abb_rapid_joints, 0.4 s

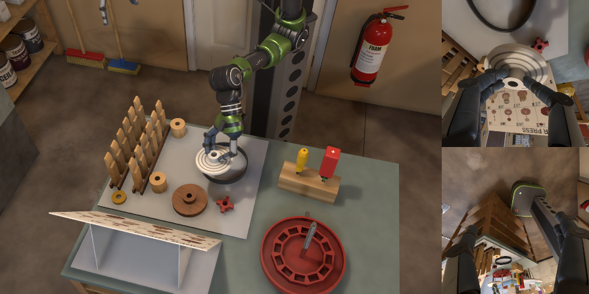R joints 40 0 114 36 -102 144, 389 -379 230, -19 25 -95, -96 -27 12, 126, tips 0 -75 146, 12 74 147, -12 74 147. L joints 20 -17 122 -35 -78 -90, 416 395 201, 43 6 -90, -19 98 -3, 24, tips 0 20 144, 12 -19 145, -12 -25 147. Torso joints 837. Base. Camera 802 1046 1233, -32 -51 -80, -85 52 0
T_ROB_R: MoveAbsJ [39.5,0.1,114.4,36.4,-102.3,143.7], vmax, fine, tool0;
T_ROB_R: g_MoveTo 126.1;
T_ROB_R: Set_thumb [0.0,-74.9,145.6];
T_ROB_R: Set_index [11.5,73.7,146.7];
T_ROB_R: Set_middle [-11.5,73.7,146.7];
T_ROB_L: MoveAbsJ [20.2,-16.6,122.2,-35.1,-77.5,-90.3], vmax, fine, tool0;
T_ROB_L: g_MoveTo 24.5;
T_ROB_L: Set_thumb [0.0,19.7,143.7];
T_ROB_L: Set_index [11.5,-18.8,145.1];
T_ROB_L: Set_middle [-11.5,-25.0,146.7];
Set_torso [837.1];
Set_base [0.0,0.0,0.0];

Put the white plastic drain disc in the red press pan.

T_ROB_R: MoveAbsJ [39.5,0.0,114.4,36.4,-102.3,143.7], vmax, fine, tool0;
T_ROB_R: Set_index [11.5,73.6,146.8];
T_ROB_L: MoveAbsJ [34.4,-5.7,122.1,-40.1,-92.1,-88.6], vmax, fine, tool0;
T_ROB_L: g_MoveTo 9.6;
T_ROB_L: Set_thumb [0.0,1.2,136.0];
T_ROB_L: Set_index [11.5,-9.8,142.0];
T_ROB_L: Set_middle [-11.5,-2.7,139.3];
Set_base [0.0,0.1,0.0];
